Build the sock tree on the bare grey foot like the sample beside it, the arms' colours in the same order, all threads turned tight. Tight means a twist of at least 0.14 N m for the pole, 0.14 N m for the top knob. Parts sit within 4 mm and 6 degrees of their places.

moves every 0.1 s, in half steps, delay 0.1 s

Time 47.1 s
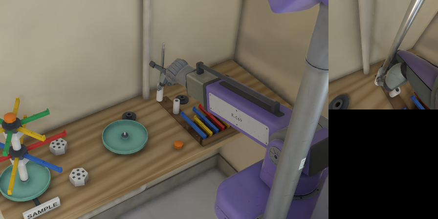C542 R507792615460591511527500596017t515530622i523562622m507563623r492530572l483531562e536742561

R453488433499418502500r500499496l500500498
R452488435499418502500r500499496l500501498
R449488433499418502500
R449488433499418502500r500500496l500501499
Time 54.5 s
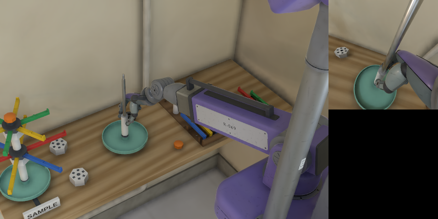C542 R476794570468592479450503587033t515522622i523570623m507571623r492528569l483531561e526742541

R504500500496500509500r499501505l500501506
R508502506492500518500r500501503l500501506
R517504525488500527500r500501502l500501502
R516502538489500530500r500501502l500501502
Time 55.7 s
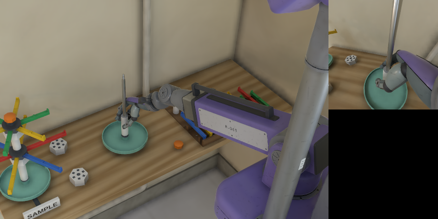C542 R475795565450582471450500587033t516526622i523571623m507575624r491531579l482532570e532748540

R546500520m499493499
R540498522i499494500m498491498
R510498537i499491500m499493498
R479498547i499490500m500499500
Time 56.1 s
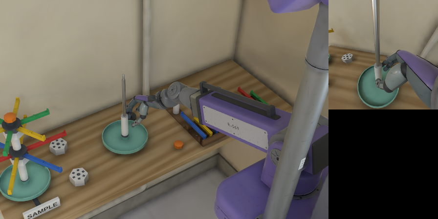C542 R482795570450582471450500586034t515524622i524575623m506571623r491531579l482532570e538748542

R464500526i500497500
R465498495i500501500m500502501
R465498480m500501500
R468500475t505503500i500502500
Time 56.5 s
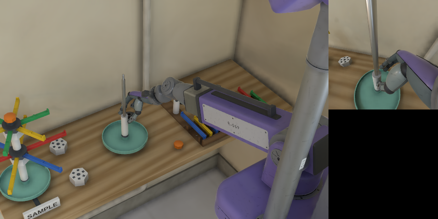C542 R476794574450582471449500586036t510519622i524570623m506571623r491531579l482532570e533748548

R490502458t507508500
R520500450t505508499
R536498472t501502500
R540498505
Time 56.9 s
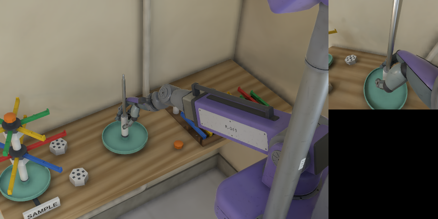C542 R475795565450582471450500587034t516525622i524572623m507576624r491531579l482532570e532748540

R546498520
R542498523t499499500i499493499m499491498
R511498538i499491499m499492498
R479498547i499490499m500498500
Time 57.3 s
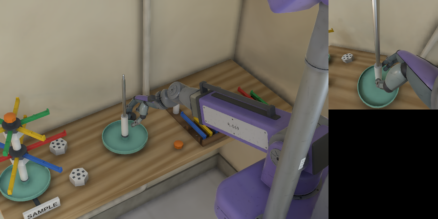C542 R482795570450582471450500586034t516524622i524575623m506571623r491531579l482532570e538748542

R464500526i499497500m500501501
R465498495i500501500m500502501
R467498481
R468500475
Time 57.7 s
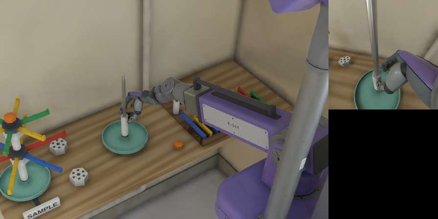C542 R476794574450582471449500586037t510519622i523570623m506571623r491531579l482532570e533748548

R490500458t506508500
R520500450t504508499i500501500
R537498475t501502500
R541498507
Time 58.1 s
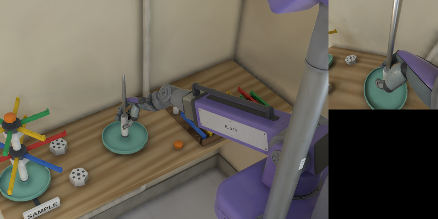C542 R475795565450582471450500587034t516525622i524572623m506576624r491531579l482532570e532748540

R544498520t499499500m499493498
R540498522t499499500i499494500m499491498
R511498538i499491500m500493498
R479498547i499490500m500499500
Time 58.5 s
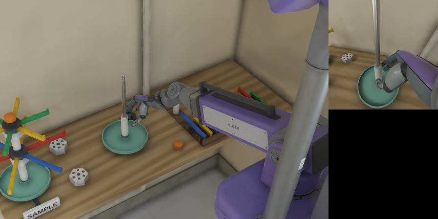C542 R482795570450582471450500586034t515524622i524575623m506571623r491531579l482532570e538748542

R464500526i500497500m500501500
R465498495i500501500
R467498481m500501500
R468500475t505504500i500502500
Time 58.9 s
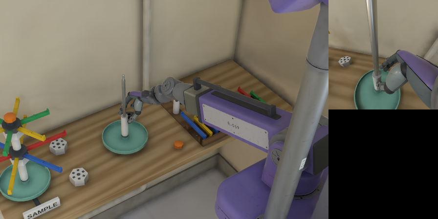C542 R476794574450582471449500586037t510519622i524570623m506571623r491531579l482532570e533748548

R490502458t506508500
R520500450t505508499
R538498473t501502500
R541498505t499500500
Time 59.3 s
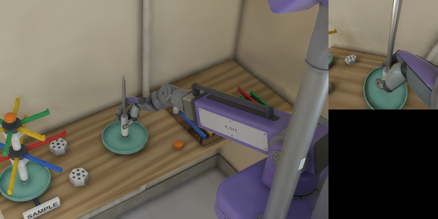C542 R475795565450582471450500587034t516525622i524572623m506576624r491531579l482532570e532748540

R546498520
R540498522t499499500i498493499m499491498
R510498537i498491499m500493499
R479498547i499490499m500499500
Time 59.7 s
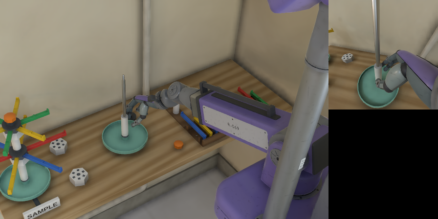C542 R482795570450582471450500586034t515524622i524575623m506571623r491531579l482532570e538748542

R464500526i500497500
R465498495i500501500
R467498481m500501500
R468500475t505503500i500502500
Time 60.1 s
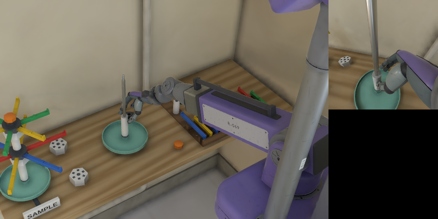C542 R476794573450582471449500586036t510519622i523570623m506571623r491531579l482532570e533748548

R490500458t506508499
R520500450t504508499
R538498473t501502500
R541498505t499499500
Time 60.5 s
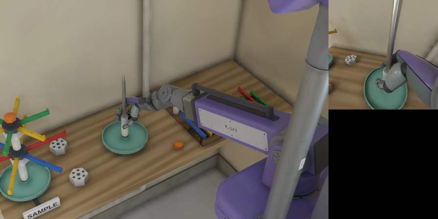C542 R475795565450582471450500587034t516525622i523572623m507576624r491531579l482532570e532748540

R546500520
R540498518t499499500i499493500m499490498
R503498512i499490500m499492498
R470498508i499489500m500499500
